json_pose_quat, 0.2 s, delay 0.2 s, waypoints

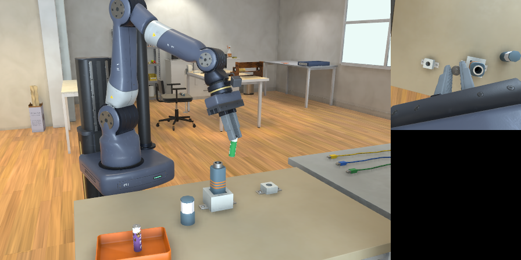R 487 181 209, 38 9 -92, 22 -97 0, 17. Camera 1214 -432 480, -81 53 -26, 55 83 -1
{"arm": {"position": [0.487, 0.181, 0.209], "rotation": [0.025, -0.974, -0.110, -0.198], "gripper": 0.017}}

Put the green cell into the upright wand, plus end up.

{"arm": {"position": [0.485, 0.133, 0.216], "rotation": [0.010, -0.981, -0.074, -0.179], "gripper": 0.000}}
